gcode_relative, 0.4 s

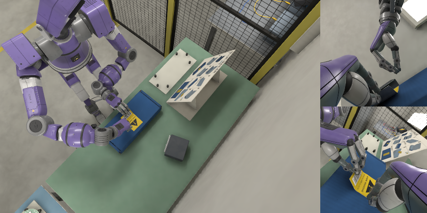R 510 -28 118, 0 7 -100, -7 99 7, 0, tips 14 45 123, 21 51 125, 4 49 125, -12 51 122. L 441 27 102, 78 17 -60, -59 -12 -80, 0, tips 15 -37 124, 21 -49 125, 4 -50 125, -13 -49 122. Base. Camera 869 -97 1349, -25 23 -94, 64 77 2

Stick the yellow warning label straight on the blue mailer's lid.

T1 G91 G1 X-5.6 Y52.6 Z-20.5 A-0.1 B0.2 C0.0 S0.0
T2 G91 G1 X-0.3 Y0.3 Z0.3 A-0.2 B-0.4 C0.5 S0.0
T2 M100 (thumb) 0.2 -0.9 -0.7
T2 M100 (index) -0.8 1.6 -0.5
T2 M100 (middle) -0.1 1.2 -0.7
